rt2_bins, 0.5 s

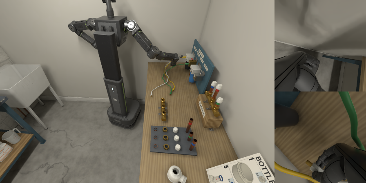R 318 -603 953, 93 29 -24, -19 -18 -96, 11, tips 14 27 103, 18 52 104, 6 50 106, -9 36 47, -18 35 43. L 163 166 1020, -7 -96 -28, -46 -22 86, 81, tips 13 10 103, 18 -89 104, 3 -90 105, -11 -90 102, -24 -88 86. Base. Camera -1110 -741 1723, 68 31 -66, 37 -93 -5

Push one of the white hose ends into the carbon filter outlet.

0 127 90 154 109 169 89 255 127 128 129 128 128 128 128 128 128 128 128 128 128 128 128 128 128 128 128 128 128 0 128 128 128 128 128 128 128 128 128 128 128 128 128 128 128 128 128 128
